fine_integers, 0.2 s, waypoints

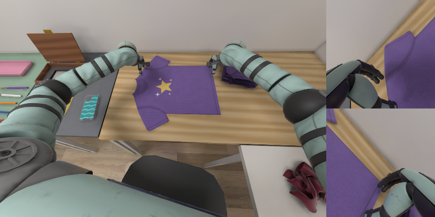R 699 -91 42, 0 0 -100, 98 21 0, 50, tips 13 8 105, 18 71 105, 4 70 105. L 620 289 42, 0 0 -100, -98 -21 0, 49, tips 13 -9 105, 18 -71 106, 4 -71 105. Base. Head 15 52. Camera 147 20 538, 45 16 -88, 25 -97 -4
69943,-9054,4170,-19781,-24399,15,4994,1274,809,10474,1769,7083,10539,354,7044,10506,61992,28864,4219,-24375,19787,-43,4949,1286,-854,10460,1772,-7055,10558,350,-7071,10506,0,0,0,2581,9138

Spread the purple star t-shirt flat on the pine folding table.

69929,-9028,3379,-19763,-24452,21,4973,1289,776,10475,1765,7085,10503,349,7045,10480,62037,28813,3421,-24280,19971,8,4959,1301,-824,10461,1768,-6994,10563,352,-7031,10521,0,0,0,2581,9138
